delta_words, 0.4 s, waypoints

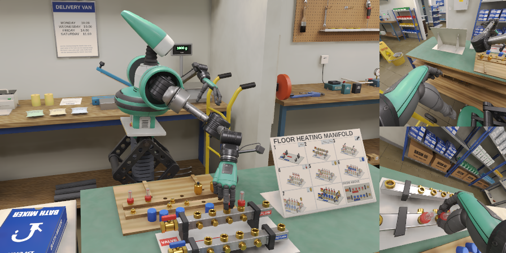R 138 608 1028, 0 100 -1, -22 -1 -98, 12, tips 14 32 124, 23 53 124, 7 65 126, -10 41 57, -21 41 51. L 99 462 1846, -26 84 -47, -86 3 52, 96, tips 15 12 123, 21 -106 124, 4 -106 125, -13 -107 122, -28 -104 102. Base. Camera 724, 0 31 95, 100 -1 0

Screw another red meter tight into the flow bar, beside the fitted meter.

R left 6 up 2 near 1 tipaway 0 close 4t500499499i501501500m501501500r501500500l500500500 L left 1 up 1 tipaway 0
